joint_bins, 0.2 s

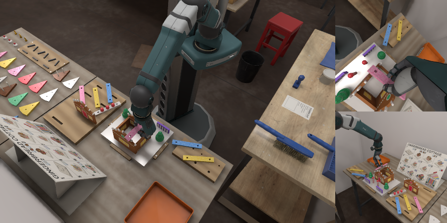R joints 62 44 80 55 -84, 290 -510 145, -56 -22 -80, 74 30 -60, 18, tips 15 30 124, 21 62 125, 4 63 125. Torso joints 632. Base. Camera 766 -730 941, -49 37 -79, 53 85 7

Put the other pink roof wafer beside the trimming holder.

126 126 127 131 130 7 128 128 128 128 128 128 128 128 128 128 128 128 128
